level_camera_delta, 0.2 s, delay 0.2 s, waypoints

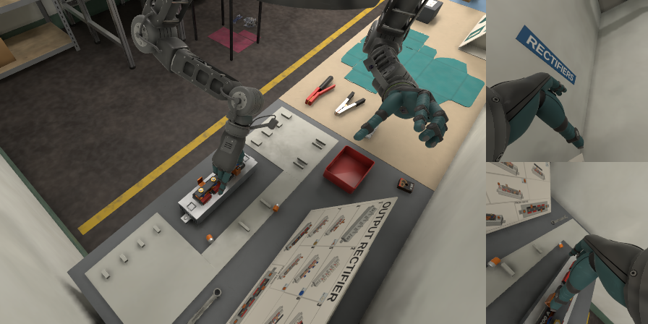R -17 700 450, -1 100 0, -47 -1 -88, 71, tips 15 -12 123, 15 104 124, 6 44 74, -10 40 66. L 252 361 324, -66 15 -73, -41 75 53, 96, tips 15 12 123, 21 -106 124, 4 -106 125, -13 -107 122. Base. Camera 805, 2 81 58, 100 -3 0

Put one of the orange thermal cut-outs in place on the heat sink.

R524498494499499500480t500514501i500487500m500500500r500500499 L500500500500500500500m500500500 B500500500
